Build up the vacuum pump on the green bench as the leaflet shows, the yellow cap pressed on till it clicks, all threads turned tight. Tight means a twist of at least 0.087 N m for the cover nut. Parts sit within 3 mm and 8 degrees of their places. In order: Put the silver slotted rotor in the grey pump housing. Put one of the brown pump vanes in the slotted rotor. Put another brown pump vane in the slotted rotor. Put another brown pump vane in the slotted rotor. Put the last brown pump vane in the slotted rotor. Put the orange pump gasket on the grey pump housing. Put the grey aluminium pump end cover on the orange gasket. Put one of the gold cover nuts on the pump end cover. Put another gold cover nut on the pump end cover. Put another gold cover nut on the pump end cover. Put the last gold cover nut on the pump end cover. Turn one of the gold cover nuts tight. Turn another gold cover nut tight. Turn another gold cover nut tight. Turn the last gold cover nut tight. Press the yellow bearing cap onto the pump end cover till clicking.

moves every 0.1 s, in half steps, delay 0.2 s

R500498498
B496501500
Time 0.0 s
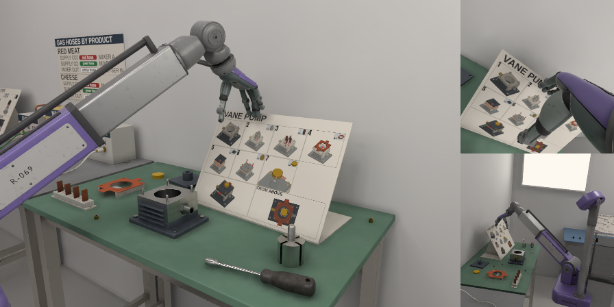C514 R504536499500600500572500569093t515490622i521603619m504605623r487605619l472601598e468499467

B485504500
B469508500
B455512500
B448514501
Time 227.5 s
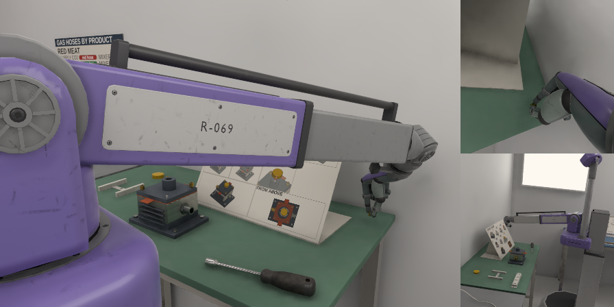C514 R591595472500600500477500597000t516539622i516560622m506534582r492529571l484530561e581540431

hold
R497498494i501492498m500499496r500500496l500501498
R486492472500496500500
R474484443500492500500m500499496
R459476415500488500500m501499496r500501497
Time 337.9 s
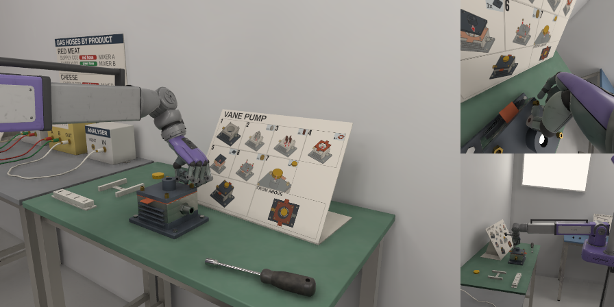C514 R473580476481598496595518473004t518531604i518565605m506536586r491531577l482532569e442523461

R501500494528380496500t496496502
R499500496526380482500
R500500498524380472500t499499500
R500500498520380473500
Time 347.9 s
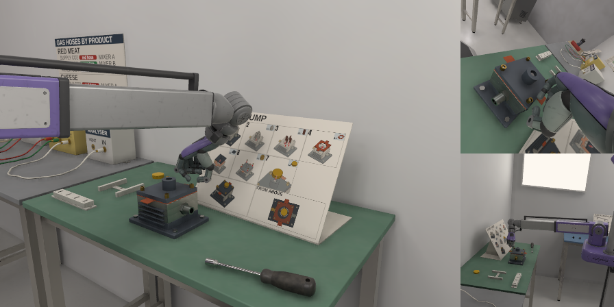C514 R475579481501600501407500536002t517532603i518563604m506536586r491531578l482532569e484526456

R496504488500528500500r499500500
R497510492500522500500
R499508496500514500500
Rr500500499
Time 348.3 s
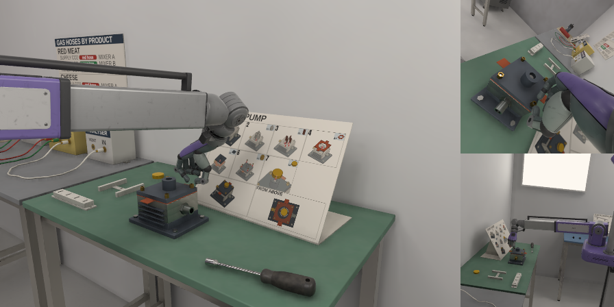C514 R475579478501600500415500553003t517532604i518564605m506537587r492532578l482532570e481526449

R500498498
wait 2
Rt500503500i500496499
Rt500505500i500495499
hold
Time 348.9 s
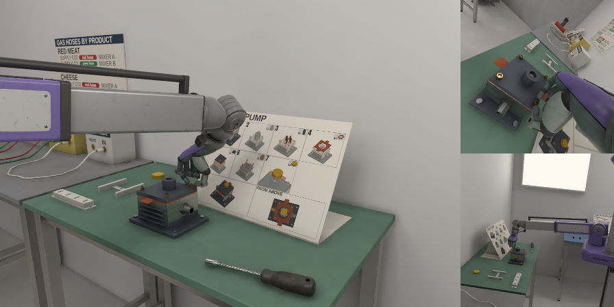C514 R475580478501600500420500559003t517532604i518564605m506537587r491532578l482532570e480527447

Ri501495499
Rt500502500i501495499
Ri501495499
Rt500499500i500499500
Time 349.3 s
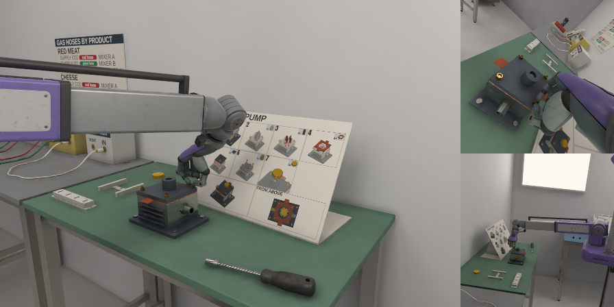C514 R475580478501600500420500559000t517536604i519559604m506537587r491532578l482532570e480527447

Rt501502498i501497498m500499499r500499498l500500499
R502500498500524500500t501503498i501496498m500499497r500499497l501500498
R501500496500568500500t501504498i501496497m500498497r500499496l501500498
R501500494500608498500t500504498i500495497m500499497l501500498
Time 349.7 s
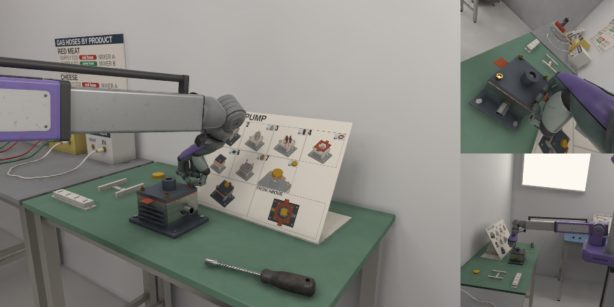C514 R474580478501600500420500560000t518537603i520556603m506536586r491531578l482532570e480527448

R501500494500624498500t500505498m500499497r500499497l501500498
R501500494500628500500t500505497i501494496r500499497
R499500494500628500500t500506497i501493496m500499498r500499497l501500499
R499500494497626507500
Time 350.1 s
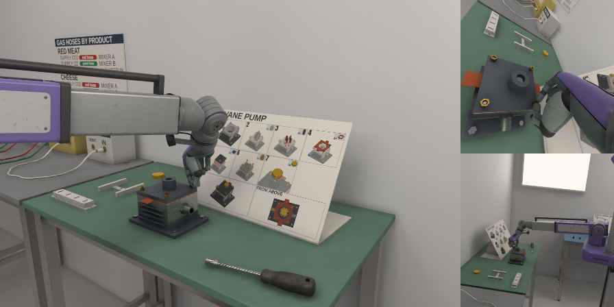C514 R475580477500600498474502597000t518537604i519556603m506535582r491530575l482532567e469526437

R499502494490628518500t502507495i502492495m500499498r500500497l501500499
R499502496485626524500
R497502496479626523500t503509494i502491495m500500498r500500497l501500499
R496500499476626516500
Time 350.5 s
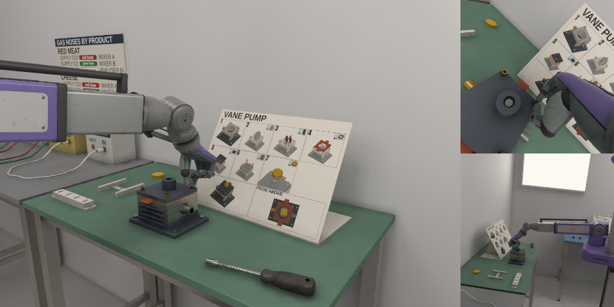C514 R475580476490599497554508584000t516538604i520556603m506534580r492530573l482531565e452525434

R496500499473628506500t503510493i500491495m500500498l501500499
R496500501477600497500
R498500500487556496500t505512492i501490494r500500497
R498500500495520497500
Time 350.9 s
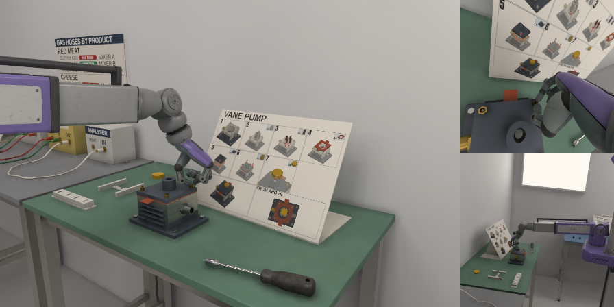C514 R474580476477597496596524517000t514538605i520555602m506534578r492530571l483531564e445522447

Rt506513490i502489493m500499499l501500499
hold
Rt505511493i502491495m500500499
Rt501504498i500497499r500500499l500500501
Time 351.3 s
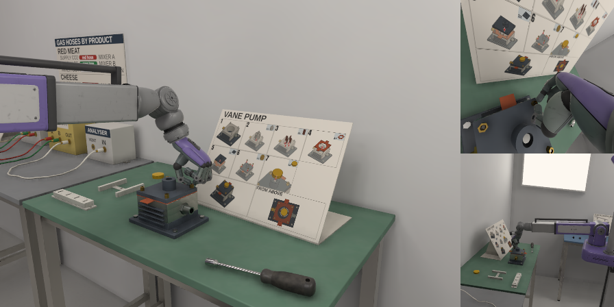C514 R474580476478597497598522501000t514538605i520555602m507533577r492530570l483531562e443522453

Rt499500500i499500500m500501501r500500501l500500501
R498502502500498500500t500499500i500501500
Rt500498500
R500500500500496500500i500502500
R500496498500494502500t500496500i499504501
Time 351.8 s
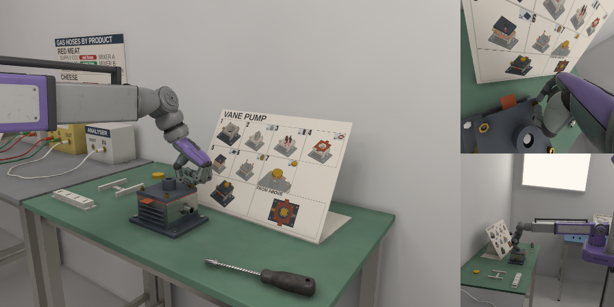C514 R474580476478598496598522502000t514537605i519556602m507534578r492530570l482531563e443522453

R499476496504480501500t501494501i498509502m500500502r500500502l500500502
R500454498508460501500t502496501m500501503r499501503
R494454501514436500500t503497499i499504501m500501503l500501502
R487468508518418499500m500501503r499501503l500501502
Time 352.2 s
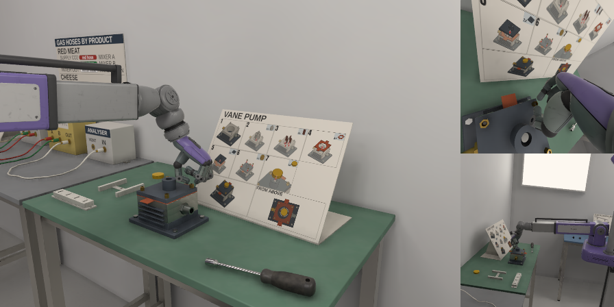C514 R474578476478597496597523510000t514533605i518562604m507534579r492530572l482531564e444521452

R481484511522406499500t502500499m500501503r500501503l500501502
R480492513522404497500m500501503l500501503
R480498513522404497500m500501503r500500502
R480500513520404497500r500500502l500500504
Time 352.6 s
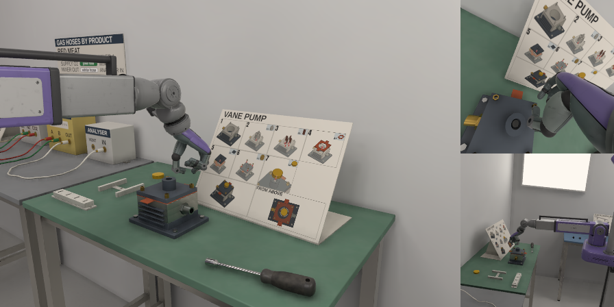C514 R471572478481598495577518561003t517531604i518564604m507535582r491531575l482532566e445517443

R480498513518402497500m500501502l500500502
R480498515518402497500m500500502
R480498515516402498500l500500501
R478498515516402498500
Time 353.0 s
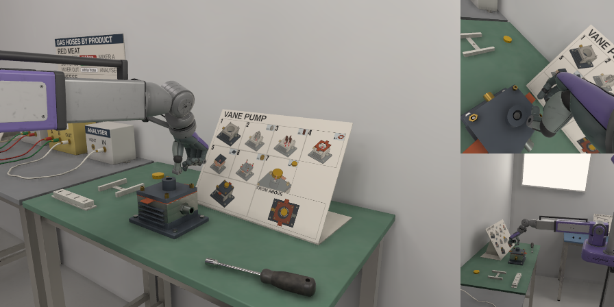C514 R468572481487599496525508596004t518531604i518564604m507536585r491531578l482532569e452519437

R478498515514402496500
R478498515512400496500
R478498515510402497500
R478498515508402497500
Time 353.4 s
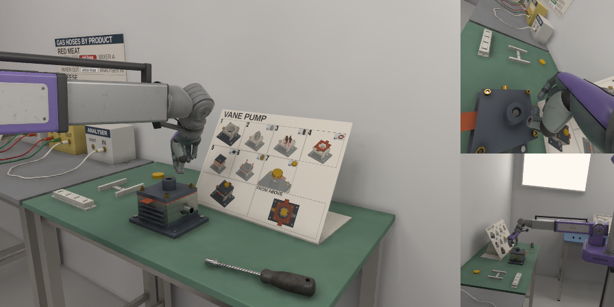C514 R464572485492600498462499593003t518531604i518564604m507536586r491531578l482532570e463521442

R478498513506400497500
R478498513503400495500
R478498515503400495500
R480500515501404494500
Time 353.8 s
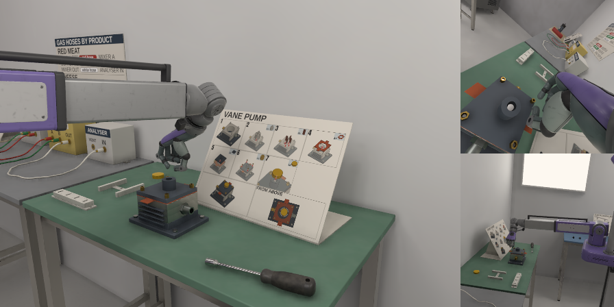C514 R460572488497600500414497551003t518531604i518564604m507536586r491531578l482532570e470521456

R484510512501420496500
R487518508499442496500
R492514501498470498500
R496504499498488500500
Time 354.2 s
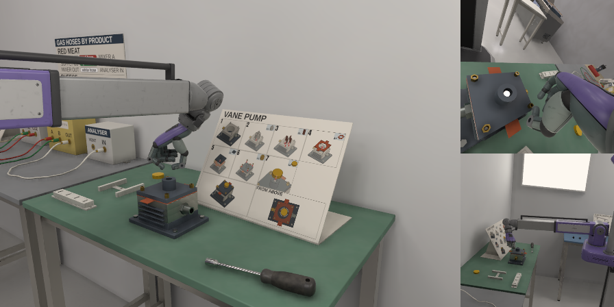C514 R457573491500600501400500501003t518531604i518564604m507536586r491531578l482532570e469521474

hold
hold
hold
R500504498502486498500
R499512496504472497500
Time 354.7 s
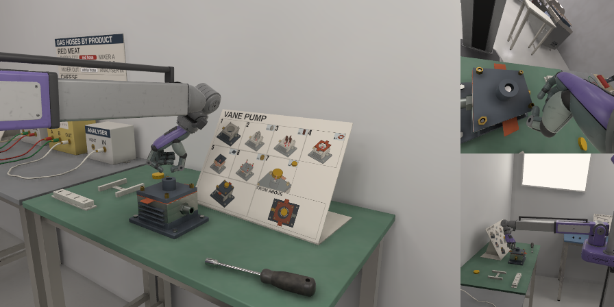C514 R456575491500600500401500487003t518531604i518564604m507536586r491531578l482532570e468523478

R497516496503462495500
R497516496503462495500
R498512498505466495500
R499508496505472495500
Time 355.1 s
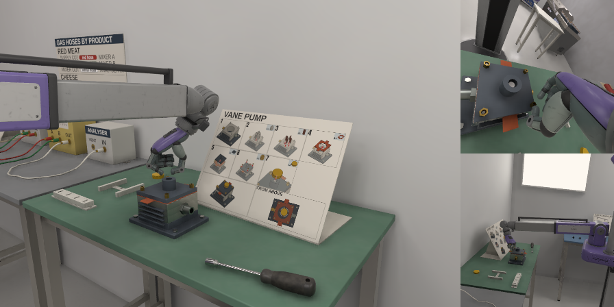C514 R456577491501600502404502473003t518531604i518564604m507536586r491531578l482532570e466524481

R499504496503482495500
hold
hold
hold
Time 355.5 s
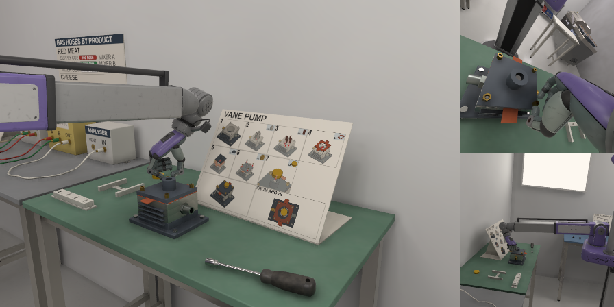C514 R456580491504600506411506455003t518531604i518564604m507536586r491531578l482532570e462525483

Rt500504500i500497500
Rt500505500i501496500
Ri501496500
Ri501495499
Rt500502500i500495499
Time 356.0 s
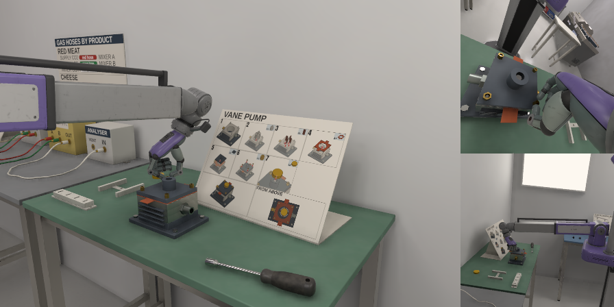C514 R456580491504600506411506454000t518535604i519561604m507536586r491531578l482532570e462525484

Ri500495499
Rt500502498i500496498
Rt502511492i503489492m500499497r500499496l501500498
Rt502512491i503488491m500498496l502499496
R500498498t501510494i502490494m500498496r500499496
